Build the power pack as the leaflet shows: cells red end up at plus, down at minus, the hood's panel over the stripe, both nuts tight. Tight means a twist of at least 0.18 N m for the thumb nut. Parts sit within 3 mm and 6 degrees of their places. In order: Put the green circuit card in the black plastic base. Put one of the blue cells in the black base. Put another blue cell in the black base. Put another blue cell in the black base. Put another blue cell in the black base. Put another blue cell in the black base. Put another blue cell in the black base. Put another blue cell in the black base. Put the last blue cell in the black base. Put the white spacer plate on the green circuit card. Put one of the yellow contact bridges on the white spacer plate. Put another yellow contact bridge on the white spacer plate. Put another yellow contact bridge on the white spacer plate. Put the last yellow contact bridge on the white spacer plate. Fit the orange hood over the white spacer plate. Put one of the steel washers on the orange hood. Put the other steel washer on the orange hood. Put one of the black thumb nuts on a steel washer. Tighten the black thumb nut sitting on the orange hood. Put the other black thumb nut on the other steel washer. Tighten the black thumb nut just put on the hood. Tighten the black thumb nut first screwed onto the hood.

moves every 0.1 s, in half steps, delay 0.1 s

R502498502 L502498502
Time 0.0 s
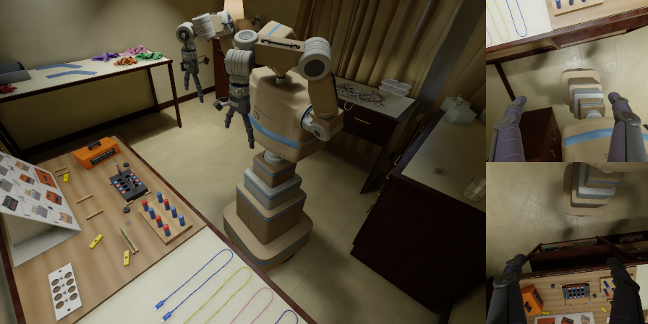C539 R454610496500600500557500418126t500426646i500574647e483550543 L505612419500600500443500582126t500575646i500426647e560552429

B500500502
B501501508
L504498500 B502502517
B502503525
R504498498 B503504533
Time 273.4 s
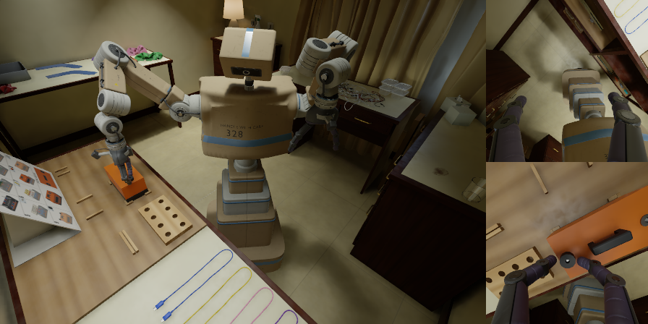C539 R400660414500600500474500597032t500475646i500524646e392566465 L565612402500600500400500491126t500575646i500426647e584552454

hold
Rt500505500i500496500
Rt500505500i500496500
Rt500505500i500496500
Rt500501500i500499500
Rt500505498i500492497
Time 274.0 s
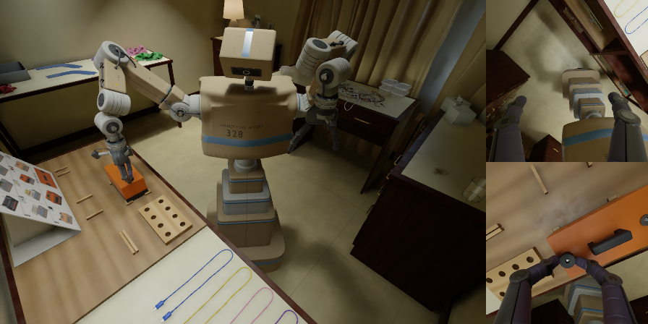C539 R400660414500600500474500597020t500482646i500519646e392566465 L565612402500600500400500491126t500575646i500426647e584552454

Rt500511495i500483493
R502498504498508500500t500515493i500478490
R502496502500548500500i500479491
R502496502500594500500t500515494i500479491
R502496502500614500500i500479492
R502496502500620500500
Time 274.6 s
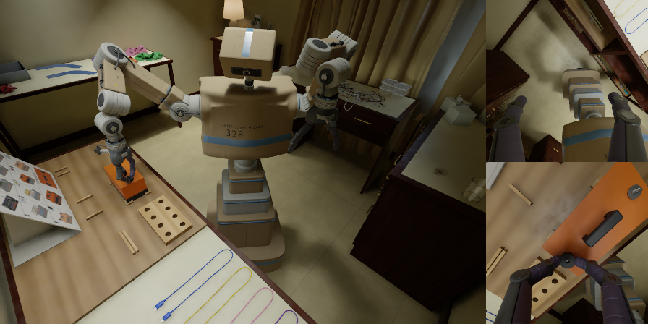C539 R400660414500600500540500592018t500483645i500518646e390568466 L565612402500600500400500491126t500575646i500426647e584552454

R502496502500618500500
R502496502500622500500
R502496500500620500500
R502496500500620500500
R502496500500618500500
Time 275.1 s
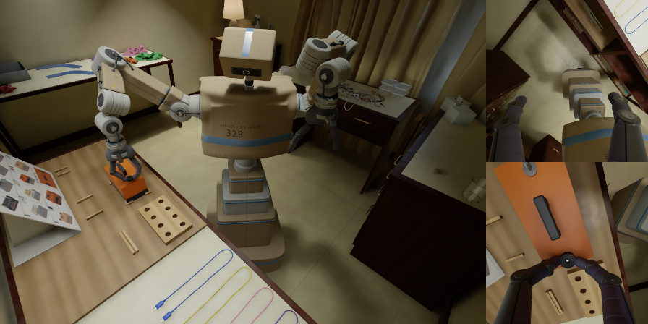C539 R399660414500600500599500517018t500483645i500518646e388571465 L565612402500600500400500491126t500575646i500426647e584552454

R502496500500620500500
R502496500500622500500
R500496500498622500500e496506498
R500496500498620500500
R500496500498620500500
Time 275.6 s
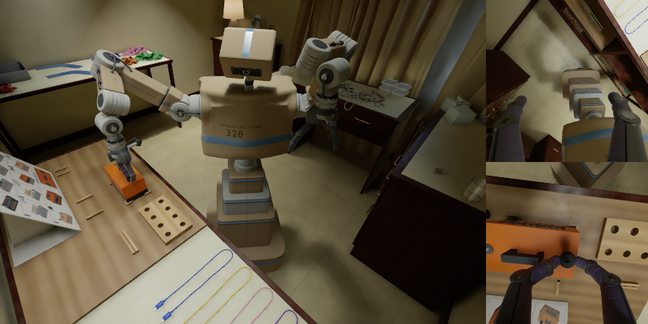C539 R399660414500600500559500419018t500483646i500518646e386574465 L565612402500600500400500491126t500575646i500426647e584552454

R500496500500620500500e498502498
R500496500500622500500e504492498
R500496500498622500500
R500496502498614500500
R500496502498572500500
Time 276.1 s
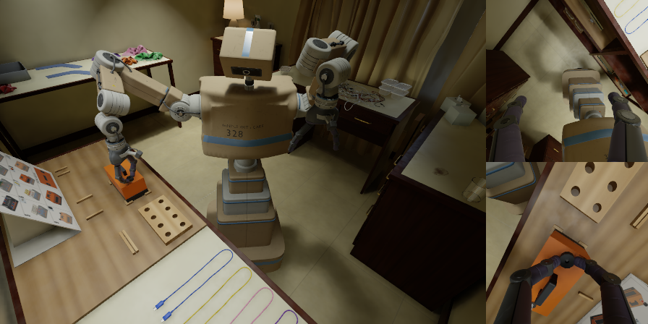C539 R400660414500600500457500410018t500482646i500517646e385575465 L565612402500600500400500491126t500575646i500426647e584552454

R500496500500526500500
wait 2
Rt500512495i500485494
Rt500504499i500495499
Rt500499500i500501500
Rt500497500i500503500
Rt500496500i500505500
Rt500495499i500506500
